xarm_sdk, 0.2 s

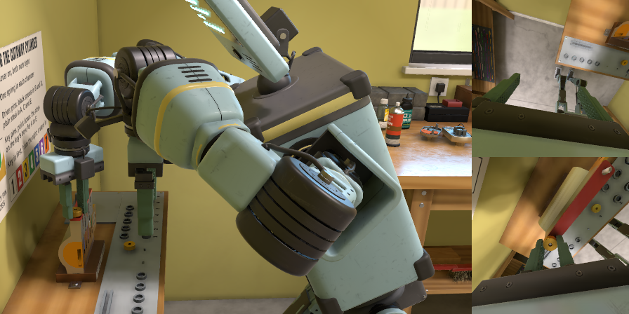R 505 82 158, 1 1 -100, -68 -74 -1, 24. L 352 307 267, 1 0 -100, 0 -100 0, 110. Base. Camera 310 1020 608, -12 -93 -34, -99 11 4
right.set_servo_cartesian([505.1, 82.1, 158.1, -179.2, -0.3, -42.5])
right.set_gripper_position(187)
left.set_servo_cartesian([351.5, 306.5, 266.9, -179.9, -0.4, 0.1])
left.set_gripper_position(850)
base.move(0.0, 0.0, 0.0)

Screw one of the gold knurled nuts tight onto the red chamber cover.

right.set_servo_cartesian([506.4, 81.7, 159.1, -178.7, 0.2, -60.0])
right.set_gripper_position(1)
left.set_servo_cartesian([351.9, 306.5, 266.9, -179.9, -0.4, 0.1])
base.move(0.0, -0.1, 0.0)
